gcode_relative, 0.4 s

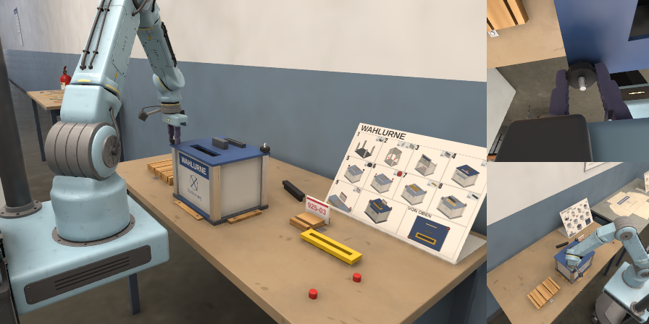R 406 320 1008, 0 -1 -100, 3 -100 1, 30. Camera -97 -738 1297, 58 76 -31, 80 -60 1

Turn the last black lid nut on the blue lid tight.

G91 G1 X11.3 Y-6.3 Z0.3 A0.0 B0.0 C-51.7 S0.0
